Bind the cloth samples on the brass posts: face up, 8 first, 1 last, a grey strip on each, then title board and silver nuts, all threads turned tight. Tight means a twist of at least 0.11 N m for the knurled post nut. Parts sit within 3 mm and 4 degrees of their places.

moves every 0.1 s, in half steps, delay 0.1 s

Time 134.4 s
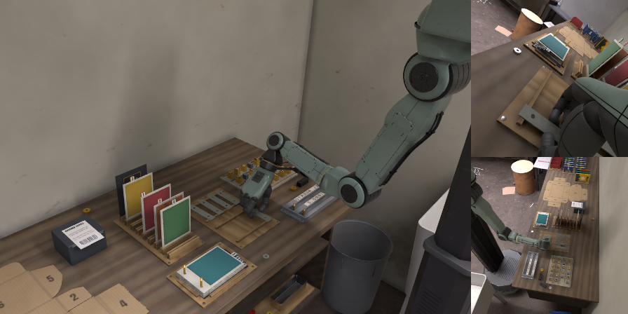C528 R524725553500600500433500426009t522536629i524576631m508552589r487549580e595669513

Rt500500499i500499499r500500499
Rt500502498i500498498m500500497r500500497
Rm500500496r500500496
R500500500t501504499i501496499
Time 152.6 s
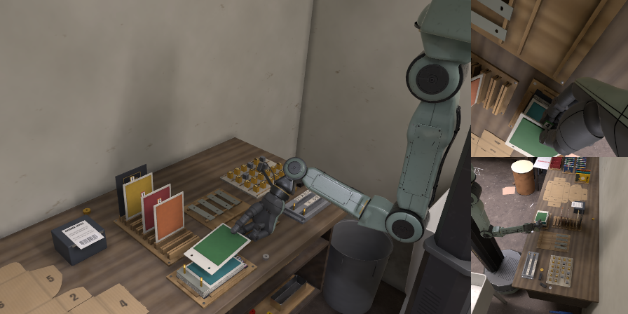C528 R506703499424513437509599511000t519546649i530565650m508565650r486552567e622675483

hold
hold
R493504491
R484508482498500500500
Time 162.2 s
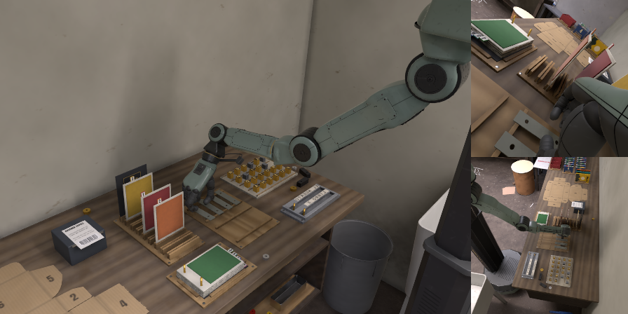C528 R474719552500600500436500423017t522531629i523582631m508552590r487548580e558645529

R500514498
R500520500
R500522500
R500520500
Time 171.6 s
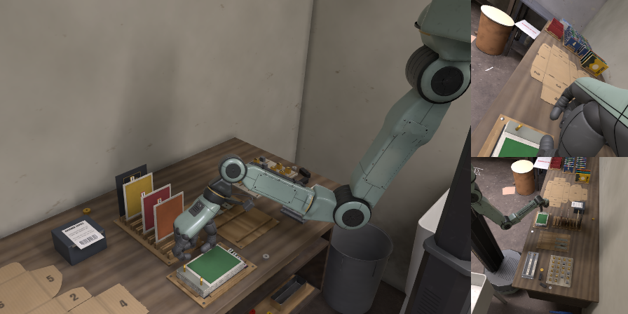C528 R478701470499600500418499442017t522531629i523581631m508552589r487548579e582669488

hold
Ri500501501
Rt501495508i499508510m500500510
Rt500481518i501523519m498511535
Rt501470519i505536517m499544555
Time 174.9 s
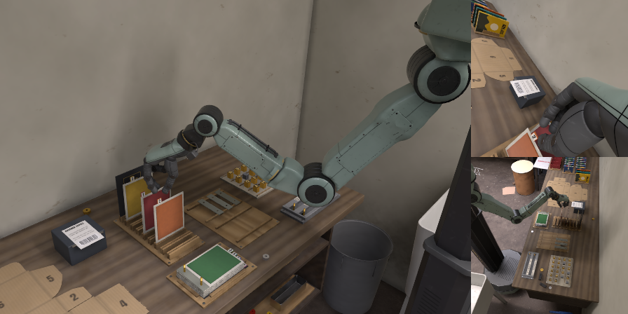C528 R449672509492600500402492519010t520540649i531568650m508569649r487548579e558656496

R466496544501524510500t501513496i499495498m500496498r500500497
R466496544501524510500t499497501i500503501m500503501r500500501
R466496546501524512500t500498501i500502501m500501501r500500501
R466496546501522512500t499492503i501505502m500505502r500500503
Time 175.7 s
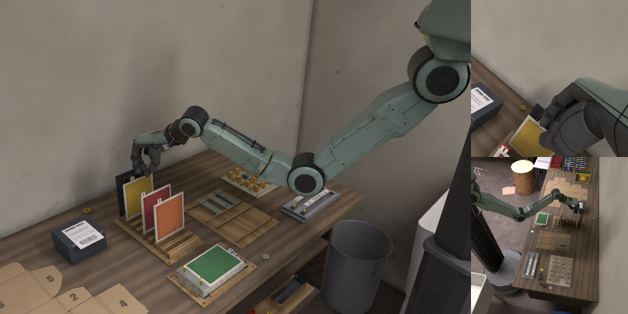C528 R432671532477597506419478554007t519543649i531569650m508569650r487548580e552650500

R473512537501516512500
R478516530501512508500
R488516517501508506500
R495514505
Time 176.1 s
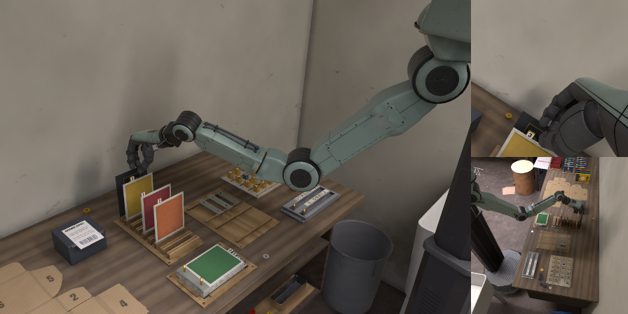C528 R426673540471595508428472563007t519543649i531569650m508569650r487548580e549648501

hold
R502502500
hold
hold
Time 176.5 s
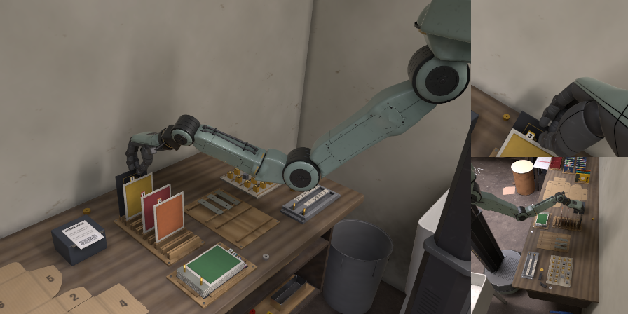C528 R425675541469595510430470565007t519543649i531569650m508569650r487548580e549648501

R500510500
R500522500
R502534498
R502538498
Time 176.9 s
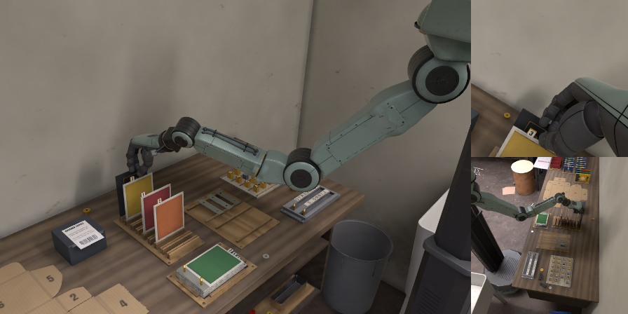C528 R425677541469595510430470565007t519543649i531569650m508569650r487548580e550648501

R502534500
R502526500
R502518500
R500514500
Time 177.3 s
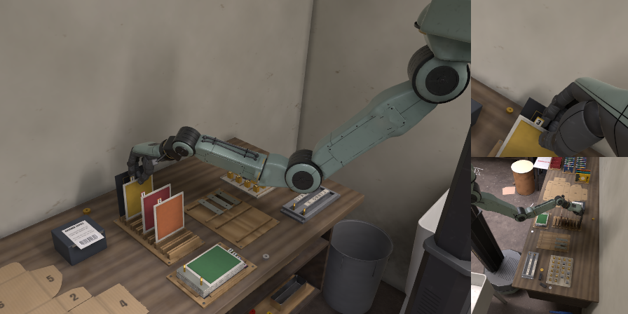C528 R425684541469595510430470565007t519543649i531569650m508569650r487548580e551650501

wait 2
R500500500
hold
Rt500502500i500498500m500499500
Rt500505500i500495500m500495500
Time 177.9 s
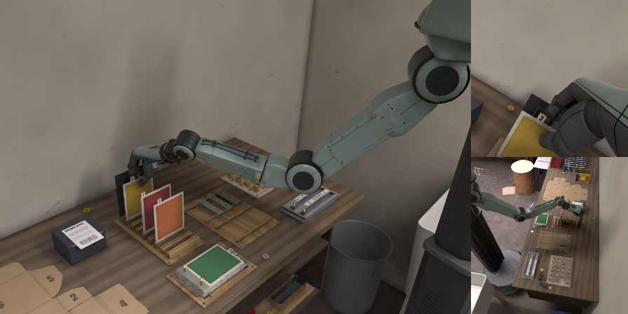C528 R425686541469595510430470565007t519543649i531569650m508569650r487548580e551650501

Rt500505500i500494500
Rt500503500i500499500m500500499
Rt501507497i499496498m500498498r500500499
Rt502514495i498493497m499494497r500500496
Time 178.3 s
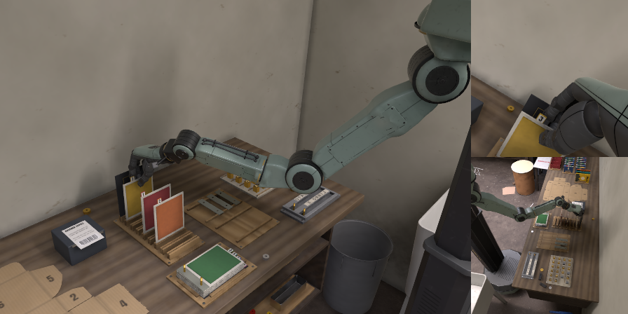C528 R425686541469595510430470565003t519545649i531567651m508566650r487548580e551650501

R500500500498500498500t502519493i497490496m499491496
R500492502495500495500r500500496
R498482504491500491500i498490496r500500497
R496466503486500484500r500500497
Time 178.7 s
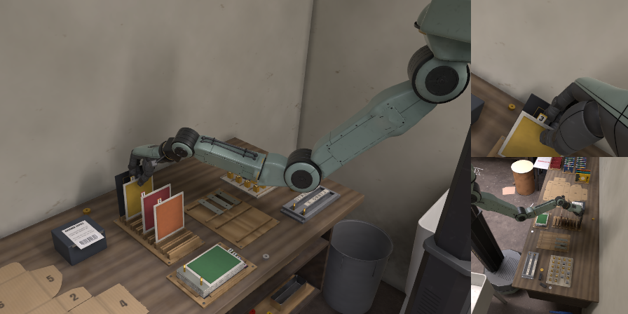C528 R426686541471595508429473565000t519547648i530567650m508566649r487548576e550649501

R496450503482500480500m500492496r500500497
R496426503486500484500r500501497
R498408502493500491500
R500394500497500496500r500501497
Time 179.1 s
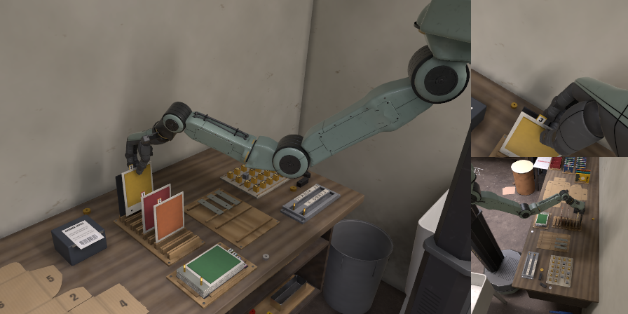C528 R425673541483598497427490568000t519547648i531566650m508566649r487549571e542640505

R502390500
R502388502
R500392500r500501498
R502406498494504499500
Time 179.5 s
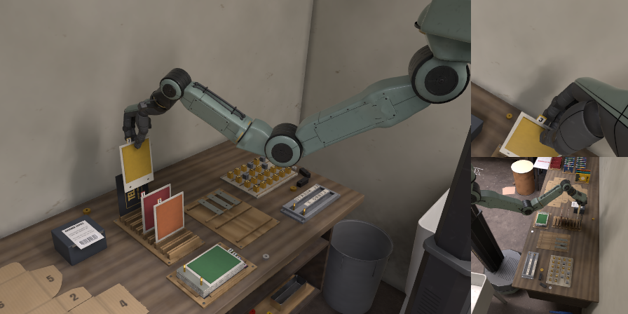C528 R425649541484599496427491568000t519547648i531566650m508566649r487550569e536633507

R508428497488508501500
R519460496479512504500
R527486493473516505500
R533500490469520504500
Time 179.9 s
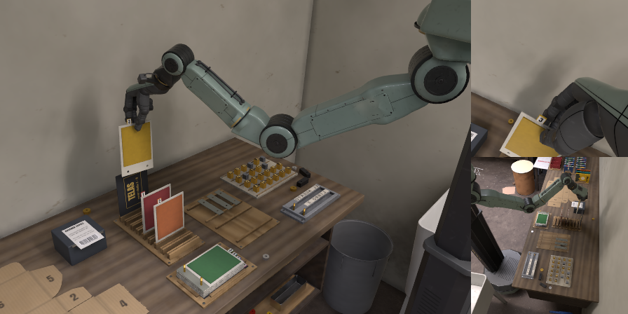C528 R427636540482598488431496572000t519547648i531566650m508566649r487551567e533627509

R538502486467522504500
R542502483468520502500
R547506481468520502500
R546508483468522502500
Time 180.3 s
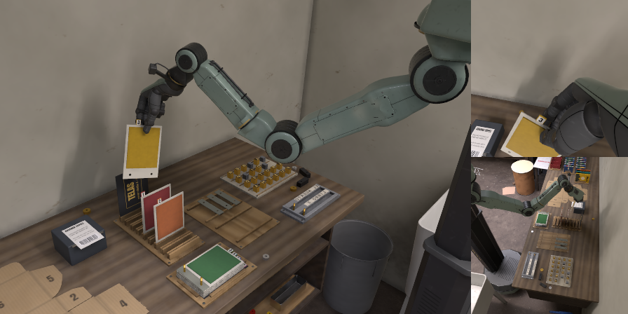C528 R436636536474591467444514582000t519547648i531566650m508566649r487551567e537632511

R544514483468522502500
R547518481468520500500
R549524480468520500500
R551536478468520500500
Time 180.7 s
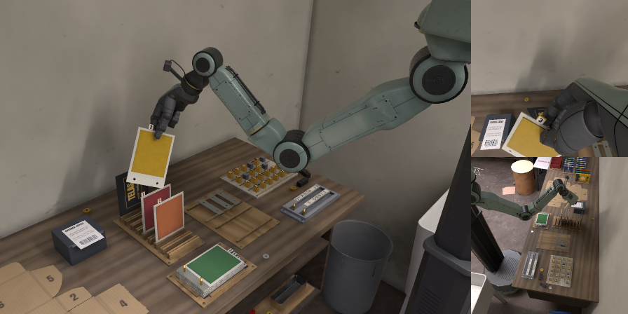C528 R446639531465580451458533584000t519547648i531566650m508566649r487551567e544640512

R553548476468520500500
R555554476468522498500
R555560476468522498500
R555562476468520498500
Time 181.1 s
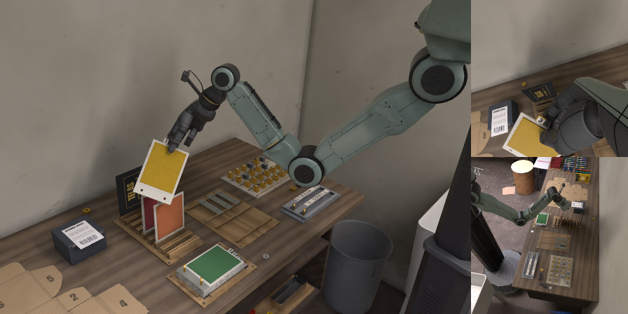C528 R457649525455566440472553580000t519547648i531566650m508566649r487551567e555651511

R555562475468518498500
R558564473470518496500
R558566473470518496500
R558564473470518496500t503519493i499492497m499493497r500501500
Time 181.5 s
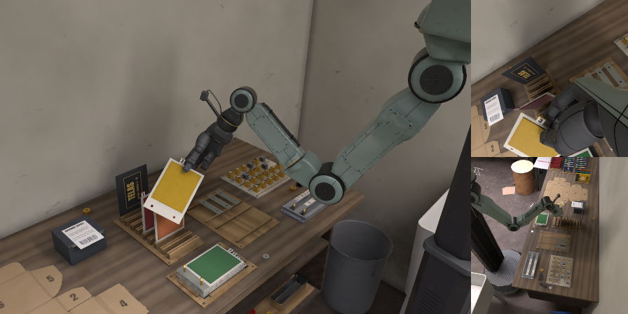C528 R469663518446552434484571569000t519547648i531565650m508566649r487551567e571662506

R558564471470520496500
R558564471470518496500
R560566471470516494500
R560566471470518494500
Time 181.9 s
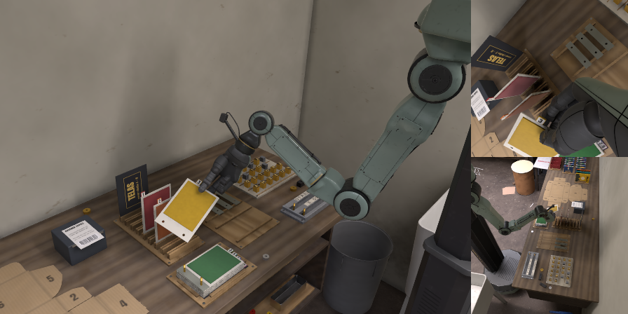C528 R481676512437538432494585553000t519547648i531565650m508566649r487552567e588670500

R560566471470518494500
R560566469470516494500
R560566469470516494500
R560566469471516492500
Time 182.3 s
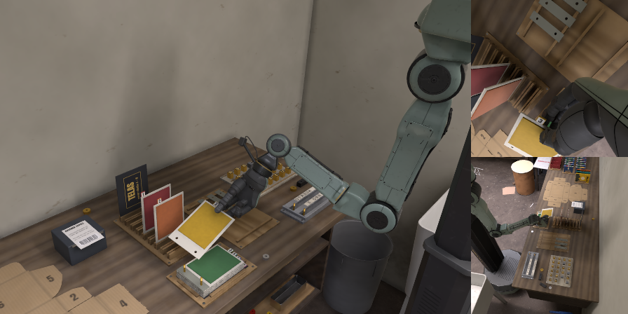C528 R494690505430525434504595532000t519547648i531565650m508566649r487552567e606674492

R558564471473514493500
R545550477478510495500
R530532486484508496500
R515514494
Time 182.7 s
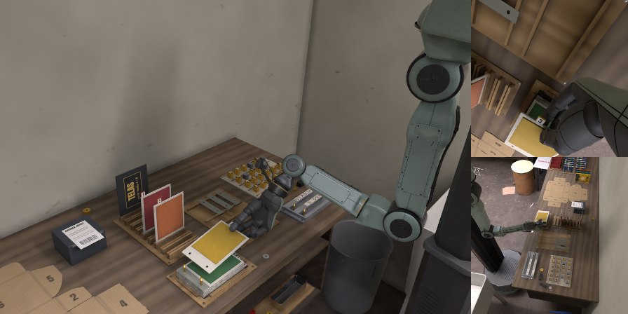C528 R505702499424516437510599513000t519547648i531565650m508566649r487552567e620675484

R504504498
hold
hold
R491502491
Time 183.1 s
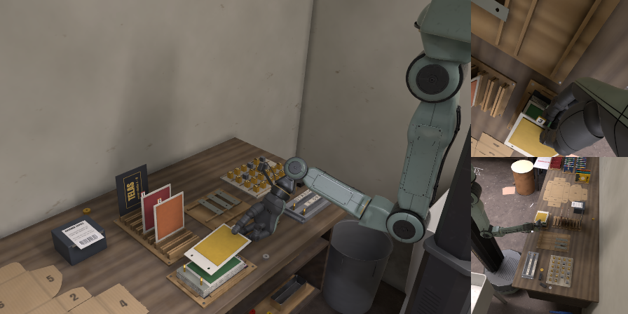C528 R506703499423516438511599512000t519547648i531565650m508566649r487552567e622675483

R482504482500500498500
R479504477498498496500
R480504479
R487506488
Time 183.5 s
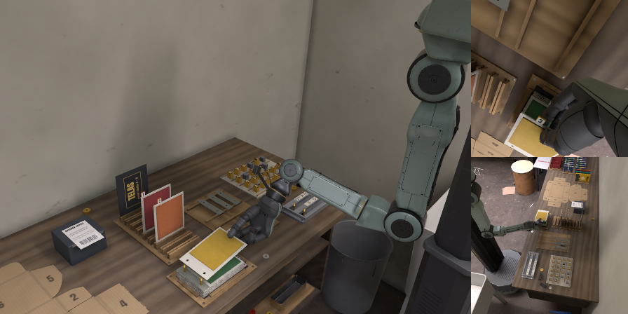C528 R502704495424517437513599511000t519547648i531565650m508566649r487552567e620675484

R497510496
R502508500
R502506500
R500506500
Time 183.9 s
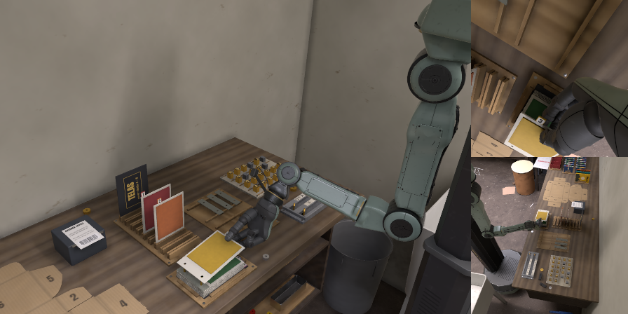C528 R501706494424517437513599511000t519547648i531565650m508566649r487552567e620675485

R498508500
R500508500
R502510498
R500510500
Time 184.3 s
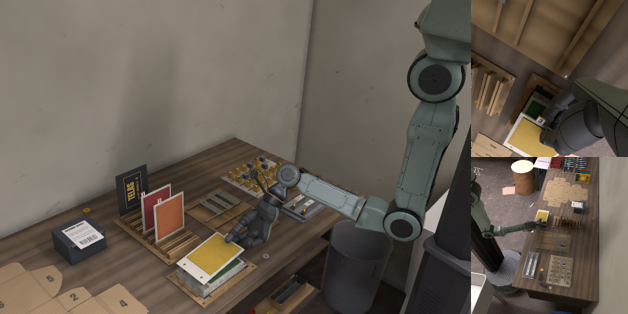C528 R501707494424517437513599511000t519547648i531565650m508566649r487552567e620675485

R498508502
R498504502502500496500
R500502498507502495500
R500500498507502495500
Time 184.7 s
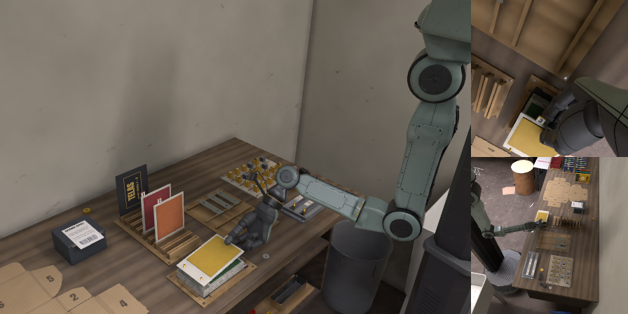C528 R501709494424519437514598512000t519547648i531565650m508566649r487552567e620675485

R500500496505500495500
hold
R498500500
hold
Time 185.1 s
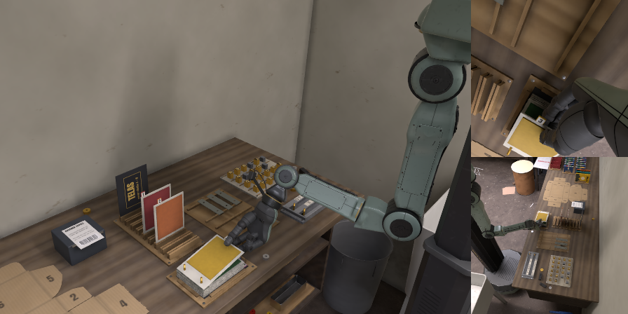C528 R501710493425523438517597515000t519547648i531565650m508566649r487552567e619675485

hold
R500498500504500497500t502515494i498494498m500495498
R500498500509500493500t501505498i499498499m500498499
R498498498516498486500t500499500i500501500m500501500
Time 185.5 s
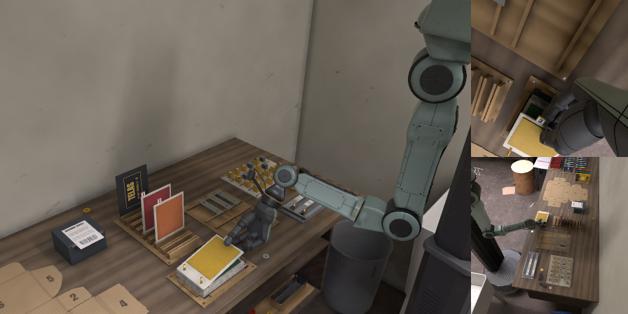C528 R501709494425526439519597517000t519546648i531566650m508566649r487552567e619675485

R497498496523498481500
R495496495525500477500i500501500m500501500
R497498496525500477500t500499500i500501500m500501500
R497496496525500477500t500497500i500503500m500503500
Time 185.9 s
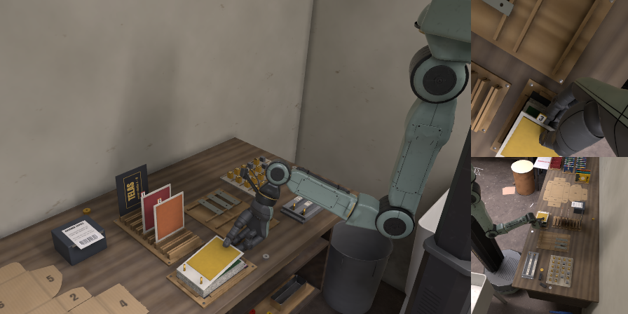C528 R501710493430543443531590531004t519545649i532568650m508568649r487552567e614675487

R500496500525500477500t500492500i500507500m500507500r500499503
R507492509525500479500t500489500i500511499m500510500r500499506
R514492518525498479500t500490500i500512499m500510500r500499506
R519492523522492483500i499507500r500499507
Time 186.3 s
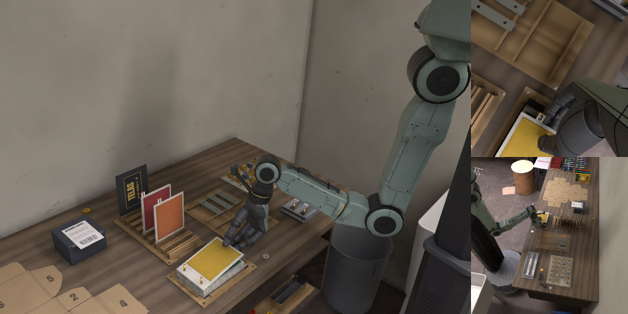C528 R502710495441567455547574548022t519536649i531577649m508576649r487550572e606674488

R521494523518484486500r500499506
R524496521516476488500i499499501r500498505
R522498521515472490500
R520500519513470492500i500499500
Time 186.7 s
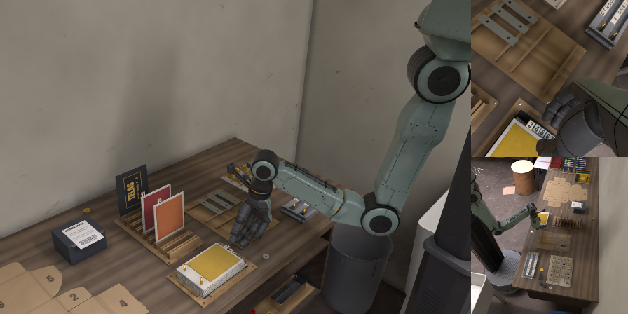C528 R508709500454578458546561564030t519532649i530581650m508581649r487549579e603674489

R518500516511472491500
R515500512509478493500
R509500507506486497500
R504500502504494498500
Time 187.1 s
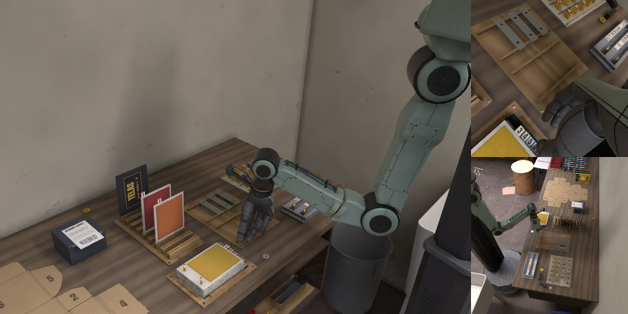C528 R512709503467584456536554576030t519532649i530581650m508581649r487548579e603674489

hold
R500500500
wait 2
Rt500495501i499507502m499496498
Rt500482503i497521503m498481484
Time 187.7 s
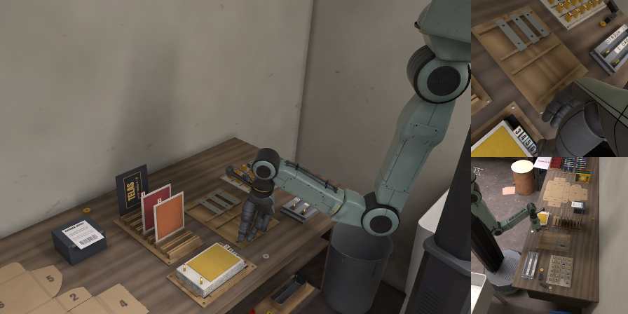C528 R512709503468584457535553577030t519532649i530581650m508581649r487548579e603674489

Rt500467501i494534501m499473463
Rt501463498i495535497m501478449
Rt501472496i493523495m501492460
Ri494511497m501499479
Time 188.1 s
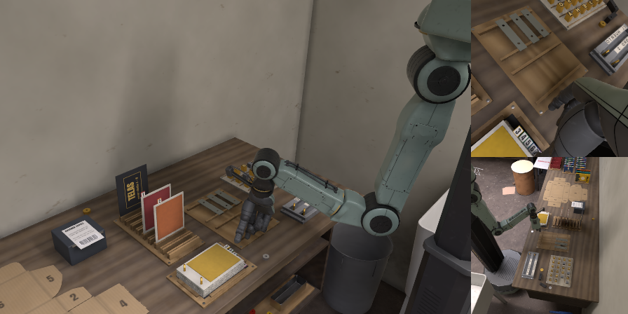C528 R512709503468584457535553577063t519502650i525614652m507553612r487548579e603674489

Rm500500492
hold
hold
R500500502500498500500t500503501i500497501
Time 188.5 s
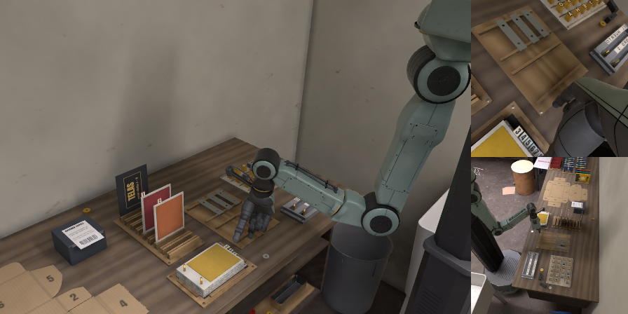C528 R512709503468584457535553577083t520487647i520625648m508552590r487548579e603674489

R495500509498490500500t500509501i500490502
R487500521496480500500t500512501i500487502
R478500536494464497500t500512501i500487501
R470500549492452497500t500511500i500489500
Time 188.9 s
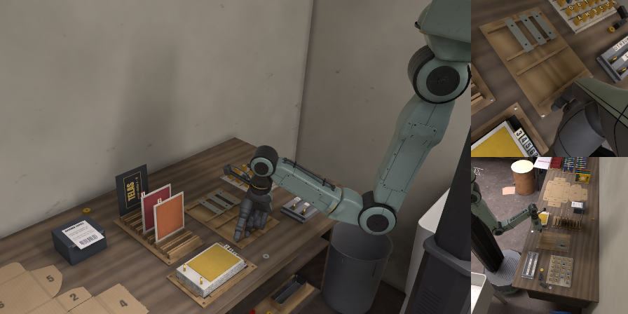C528 R511709505472584453529554579070t520495649i520616650m508552589r487548579e602674489

R467502554492446499500t500511500i500489499
R467502552492444499500t500510498i500489493
R468500550494444501500t500510493i501490488
R468500550494444503500t501511485i502491484
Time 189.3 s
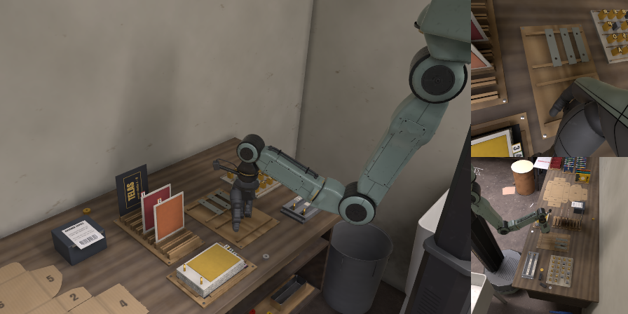C528 R504710517498580440493560580045t520511648i520598646m508552589r487548579e590671496

R470500549493444505500t502510482i502492487
R470500547493446507500t502507487i502491493
R470502545493446509500t501507493i501491497
R473502543495446511500t500504498i500497499
